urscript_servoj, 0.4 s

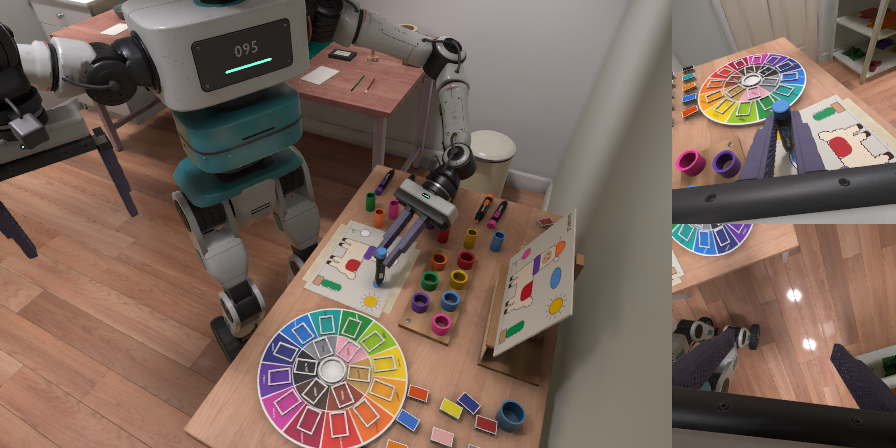R joints -2 114 21 115 -60 96 -149, 336 -381 337, 0 0 -100, 0 -100 0, 128. L joints 60 51 -85 89 -44 41 -83, 490 77 93, 10 -86 -50, -99 -11 -1, 19. Torso joints 377. Base. Camera 912 -332 759, -59 41 -70, 59 81 -2
servoj([-0.0332, 1.9923, 0.3746, 2.0029, -1.0463, 1.6748, -2.5929]) # right
rq_move(0) # right
servoj([1.0557, 0.8881, -1.4792, 1.5551, -0.7642, 0.7116, -1.4565]) # left
rq_move(216) # left
set_torso([0.377])
set_base([0.000, 0.000, 0.0000])

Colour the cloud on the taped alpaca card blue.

servoj([-0.0350, 1.9941, 0.3755, 2.0016, -1.0454, 1.6739, -2.5934]) # right
servoj([1.0388, 0.9383, -1.4685, 1.5743, -0.7590, 0.7309, -1.4797]) # left
rq_move(254) # left
set_base([0.000, 0.000, 0.0001])
